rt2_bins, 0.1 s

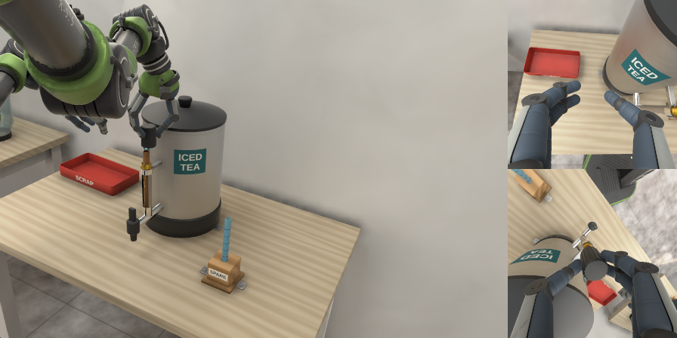R 487 289 333, -20 5 -98, -95 24 20, 24, tips 0 -21 144, 12 20 146, -12 21 146. L 424 469 288, 55 22 -81, 38 -93 0, 34, tips 0 26 145, 12 -25 147, -12 -25 147. Base. Camera 60 -545 724, 60 65 -46, 76 -64 10

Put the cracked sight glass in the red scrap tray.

0 131 112 137 128 125 121 236 128 128 128 128 128 128 128 128 128 128 110 136 127 129 118 185 128 128 128 128 128 128 128 128 128 128 128 128
